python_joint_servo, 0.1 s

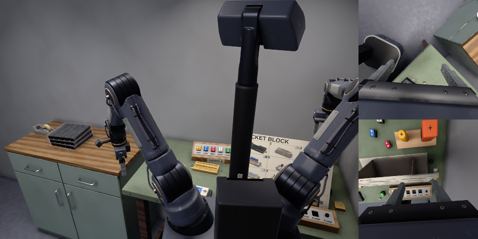R joints 43 16 26 85 -27 76 2, 424 -440 310, 0 0 -100, -26 -97 0, 62. L joints 32 15 -9 106 -17 47 -97, 331 469 181, 0 0 -100, 92 40 0, 110. Torso joints 577. Base. Camera -609 100 877, 90 9 -43, 9 -100 -3
right.servo_j([0.746, 0.278, 0.453, 1.483, -0.470, 1.319, 0.043])
right.gripper.move(0.062)
left.servo_j([0.564, 0.263, -0.162, 1.858, -0.302, 0.816, -1.694])
left.gripper.move(0.110)
torso.move(0.577)
base.move(0.000, 0.000, 0.000)

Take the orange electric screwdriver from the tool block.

right.servo_j([0.745, 0.277, 0.453, 1.485, -0.471, 1.319, 0.045])
left.servo_j([0.565, 0.264, -0.162, 1.857, -0.300, 0.816, -1.696])
base.move(0.000, -0.019, 0.004)
